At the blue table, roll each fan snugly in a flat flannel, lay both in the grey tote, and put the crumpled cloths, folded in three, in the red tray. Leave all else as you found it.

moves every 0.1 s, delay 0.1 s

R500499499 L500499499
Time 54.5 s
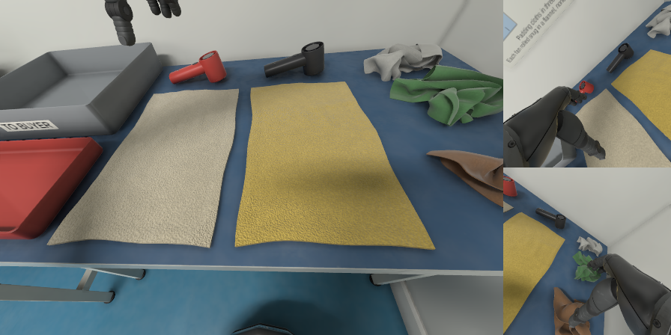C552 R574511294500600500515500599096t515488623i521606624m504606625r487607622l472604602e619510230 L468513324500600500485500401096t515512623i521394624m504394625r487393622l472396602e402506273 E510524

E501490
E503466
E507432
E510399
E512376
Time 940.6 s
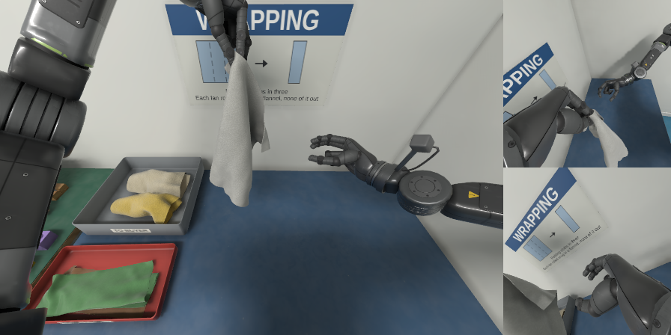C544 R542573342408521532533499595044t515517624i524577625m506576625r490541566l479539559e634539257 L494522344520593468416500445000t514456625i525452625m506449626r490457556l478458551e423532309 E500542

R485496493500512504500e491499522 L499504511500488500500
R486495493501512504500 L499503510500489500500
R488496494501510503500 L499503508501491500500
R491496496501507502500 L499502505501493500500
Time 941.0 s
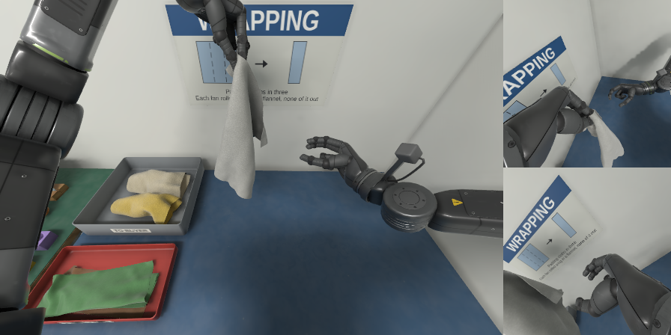C544 R537572341413516547547500588044t515517624i524577625m506576625r490541566l479539559e631538265 L494524348525593472426500433000t514456625i525452625m506449626r490457556l478458551e421532309 E500542

R494497497501504501500 L499500502m498519488
hold
R499499498
hold
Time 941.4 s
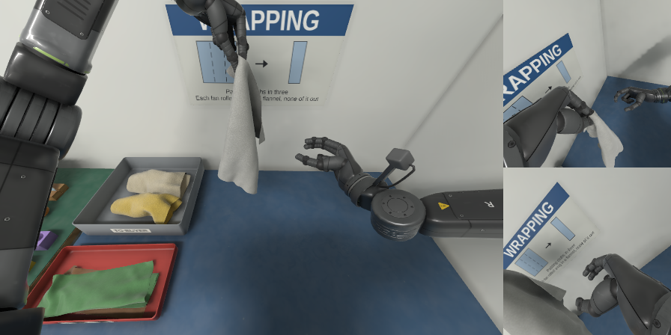C544 R535571340416514553553500584044t515517624i524577625m506576625r490541566l479539559e628537270 L494525350526593474430500429000t514456625i525452625m506450626r490457556l478458551e421533308 E500542

hold
hold
hold
hold
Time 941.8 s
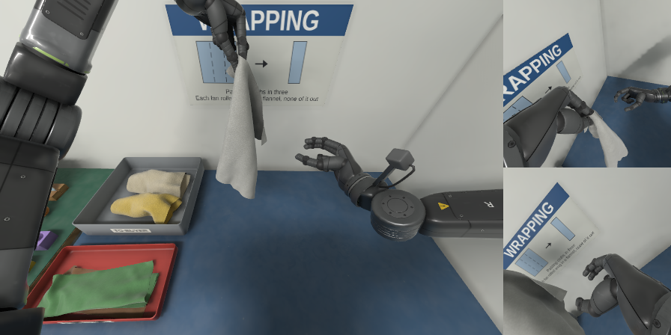C544 R535571340416514553553500585044t515517624i524577625m506576625r490541566l479539559e628537270 L494525350526593474430500429000t514456625i525452625m506449626r490457556l478458551e420533308 E500542

hold
hold
hold
hold
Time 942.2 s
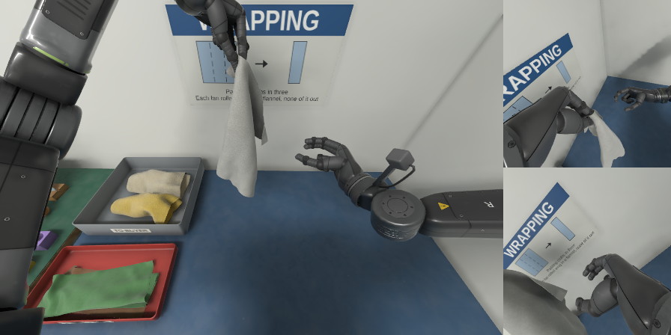C544 R535571340416514553553500585044t515517624i524577625m506576625r490541566l479539559e628537270 L494525350526593474430500429000t514456625i525452625m506449626r490457556l478458551e420533308 E500542

hold
hold
hold
hold
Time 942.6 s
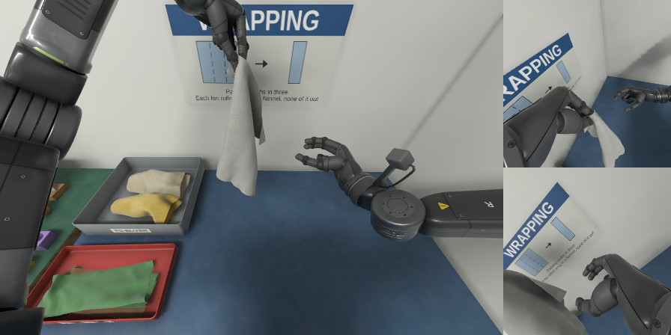C544 R535571340416514553553500585044t515517624i524577625m506576625r490541566l479539559e628537270 L494525350526593474430500429000t514456625i525452625m506449626r490457556l478458551e420533308 E500542

hold
hold
hold
hold
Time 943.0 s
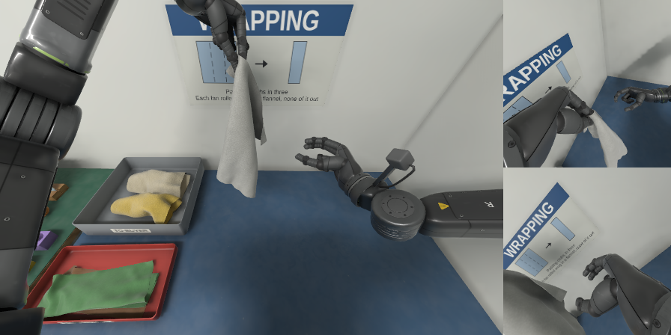C544 R535571340416514553553500585044t515517624i524577625m506576625r490541566l479539559e628537270 L494525350526593474430500429000t514456625i525452625m506449626r490457556l478458551e420533308 E500542

hold
hold
hold
hold
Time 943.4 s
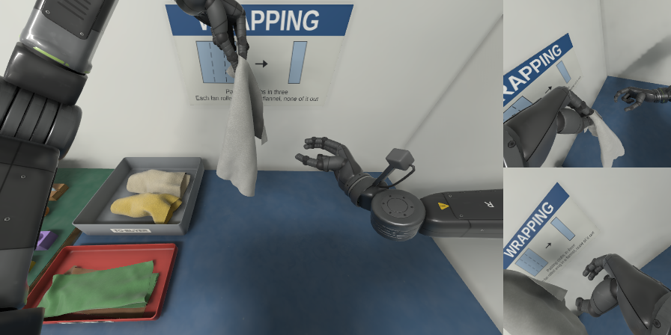C544 R535571340416514553553500585044t515517624i524577625m506576625r490541566l479539559e628537270 L494525350526593474430500429000t514456625i525452625m506449626r490457556l478458551e421533308 E500542

hold
hold
hold
hold
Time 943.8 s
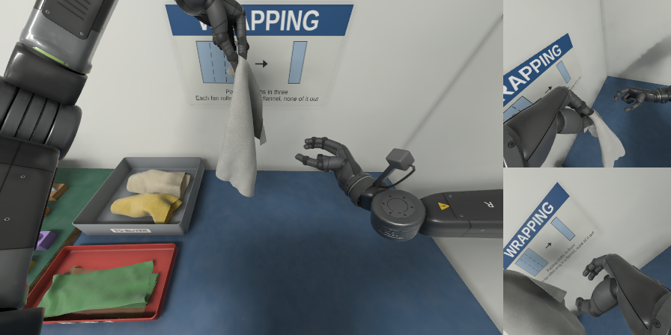C544 R535571340416514553553500585044t515517624i524577625m506576625r490541566l479539559e628537270 L494525350526593474430500429000t514456625i525452625m506449626r490457556l478458551e420533308 E500542

hold
hold
hold
hold
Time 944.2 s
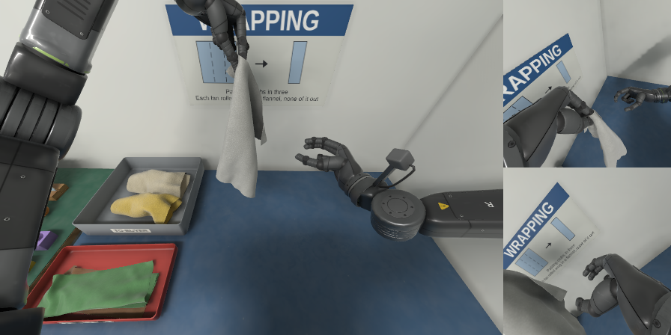C544 R535571340416514553553500585044t515517624i524577625m506576625r490541566l479539559e628537270 L494525350526593474430500429000t514456625i525452625m506449626r490457556l478458551e420533308 E500542

hold
hold
hold
hold
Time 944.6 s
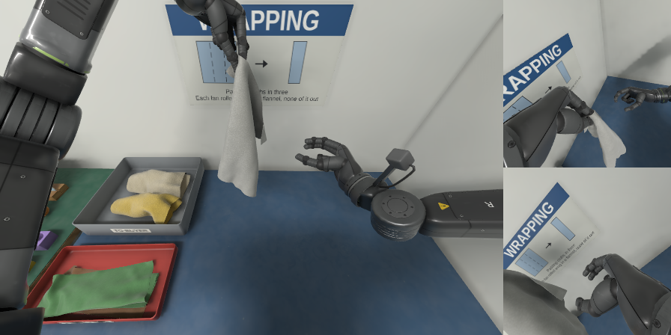C544 R535571340416514553553500585044t515517624i524577625m506576625r490541566l479539559e628537270 L494525350526593474430500429000t514456625i525452625m506449626r490457556l478458551e420533308 E500542

hold
hold
hold
hold
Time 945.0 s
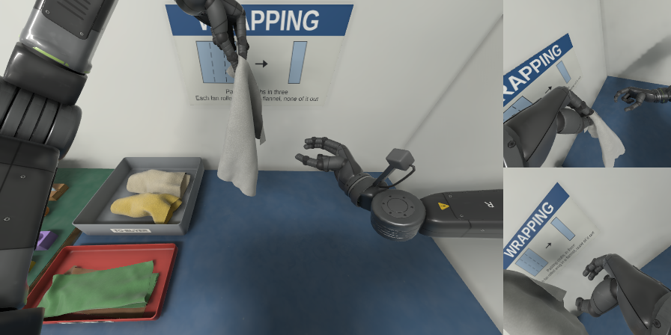C544 R535571340416514553553500585044t515517624i524577625m506576625r490541566l479539559e628537270 L494525350526593474430500429000t514456625i525452625m506449626r490457556l478458551e420533308 E500542

hold
hold
hold
hold
